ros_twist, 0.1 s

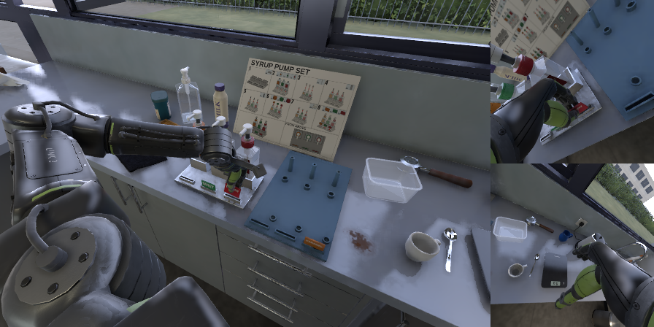R 585 -108 371, 0 0 -100, 100 0 0, 96, tips 15 -12 123, 21 106 124, 4 106 125, -13 107 122, -28 104 102. L 376 449 64, -16 9 -98, -93 -35 12, 0, tips 15 -39 124, 23 -53 125, 5 -53 125, -10 -42 56, -22 -41 51. Base. Head 48 41. Camera 79 65 575, 50 56 -66, 74 -67 0

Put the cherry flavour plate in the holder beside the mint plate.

right_twist: {linear: {x: 0.000, y: 0.000, z: 0.000}, angular: {x: 0.00, y: 0.00, z: 0.00}}
right_gripper: {position: 0.096}
right_thumb: {thumb_x: 0.000, thumb_y: 0.000, thumb_z: 0.000}
right_index: {index_x: 0.000, index_y: 0.000, index_z: 0.000}
right_middle: {middle_x: 0.000, middle_y: 0.000, middle_z: 0.000}
right_ring: {ring_x: 0.000, ring_y: 0.000, ring_z: 0.000}
right_little: {little_x: 0.000, little_y: 0.000, little_z: 0.000}
left_twist: {linear: {x: 0.004, y: 0.003, z: -0.024}, angular: {x: -0.01, y: 0.01, z: -0.17}}
left_gripper: {position: 0.000}
left_thumb: {thumb_x: 0.000, thumb_y: 0.000, thumb_z: 0.000}
left_index: {index_x: 0.000, index_y: 0.000, index_z: 0.000}
left_middle: {middle_x: 0.000, middle_y: 0.000, middle_z: 0.000}
left_ring: {ring_x: 0.000, ring_y: 0.000, ring_z: 0.000}
left_little: {little_x: 0.000, little_y: 0.000, little_z: 0.000}
cmd_vel: {linear: {x: 0.000, y: 0.000}, angular: {z: 0.00}}
head: {pan: 0.00, tilt: 0.00}
